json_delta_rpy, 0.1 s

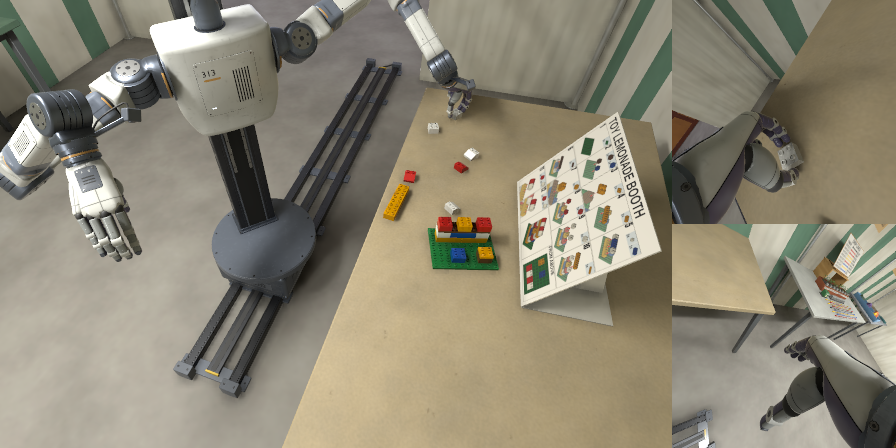R 540 -314 273, 0 0 -100, 100 0 0, 96, tips 15 -12 123, 21 106 124, 4 106 125, -13 107 122, -28 104 102. L 249 714 23, 0 0 -100, 21 -98 0, 42, tips 15 -18 124, 23 -75 125, 6 -75 125, -10 -40 66, -21 -39 60. Base. Camera 1154 -161 838, -60 26 -76, 44 90 -3

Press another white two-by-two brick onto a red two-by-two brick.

{"left": {"position": {"x": -0.1, "y": 0.2, "z": -0.6}, "grip": 0.35, "thumb": {"thumb_x": 0.0, "thumb_y": -1.2, "thumb_z": 0.0}, "index": {"index_x": 0.0, "index_y": 1.4, "index_z": 0.0}, "middle": {"middle_x": 0.0, "middle_y": 1.3, "middle_z": 0.0}}}
